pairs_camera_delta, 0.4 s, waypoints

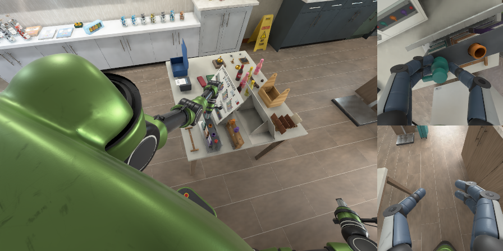R 688 380 589, 75 22 62, 16 85 -51, 57, tips 0 -38 146, 12 37 146, -12 36 146. L 139 -67 1015, 0 51 86, -24 83 -50, 26, tips 0 23 144, 12 -21 146, -12 -21 146. Base. Camera 1008, 0 -51 -86

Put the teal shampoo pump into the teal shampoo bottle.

R: position x=+0 y=+0 z=+0 grip=+1 thumb thumb_x=+0 thumb_y=+0 thumb_z=+0 index index_x=+0 index_y=+0 index_z=+0 middle middle_x=+0 middle_y=+0 middle_z=+0 | L: position x=+1 y=+0 z=+1 rotation rx=-0.1 ry=-19.2 rz=-31.9 grip=+17 thumb thumb_x=+0 thumb_y=+10 thumb_z=+1 index index_x=+0 index_y=-8 index_z=+0 middle middle_x=+0 middle_y=-8 middle_z=+0 | base forward=+0 left=+0 turn_left=+0.0
